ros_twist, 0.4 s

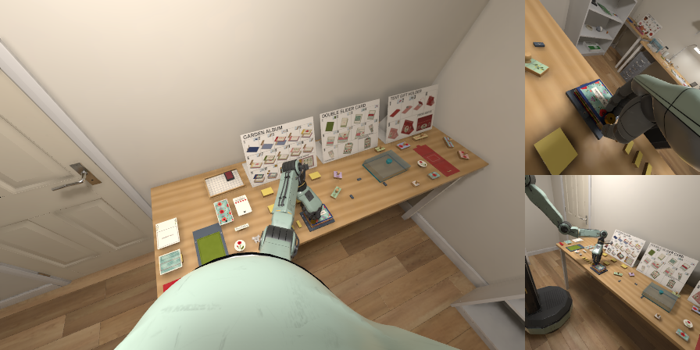R 515 -312 60, 0 0 -100, -83 -56 0, 30, tips 19 31 149, 31 79 150, 8 80 150, -13 49 72. Base. Head -10 52. Camera 104 -13 928, 61 -11 -79, -17 -98 0

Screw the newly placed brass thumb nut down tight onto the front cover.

twist: {linear: {x: 0.001, y: 0.001, z: -0.003}, angular: {x: -0.03, y: 0.01, z: 1.00}}
gripper: {position: 0.029}
thumb: {thumb_x: 0.000, thumb_y: 0.000, thumb_z: 0.000}
index: {index_x: 0.000, index_y: 0.000, index_z: 0.000}
middle: {middle_x: 0.000, middle_y: 0.000, middle_z: 0.000}
ring: {ring_x: 0.000, ring_y: -0.001, ring_z: 0.008}
cmd_vel: {linear: {x: 0.000, y: 0.000}, angular: {z: 0.000}}
head: {pan: 0.00, tilt: 0.00}
